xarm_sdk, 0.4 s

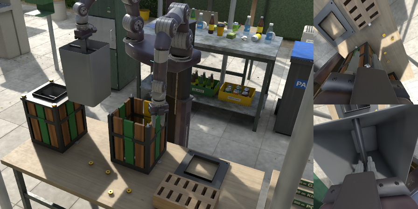R 392 -234 695, 0 0 -100, -95 -31 0, 14. L 337 285 420, 0 0 -100, 89 -45 0, 37. Base. Camera 1305 1169 1323, -63 -58 -51, -69 72 2
right.set_servo_cartesian([392.1, -233.7, 694.7, 180.0, 0.3, -72.0])
right.set_gripper_position(124)
left.set_servo_cartesian([337.2, 285.2, 419.6, 179.9, -0.2, 63.4])
left.set_gripper_position(337)
base.move(0.0, 0.0, 0.0)

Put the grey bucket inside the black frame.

right.set_servo_cartesian([390.7, -233.6, 696.9, 180.0, 0.4, -72.0])
right.set_gripper_position(0)
left.set_servo_cartesian([336.1, 285.1, 419.9, 179.9, -0.2, 63.4])
base.move(-53.3, 34.7, 5.3)
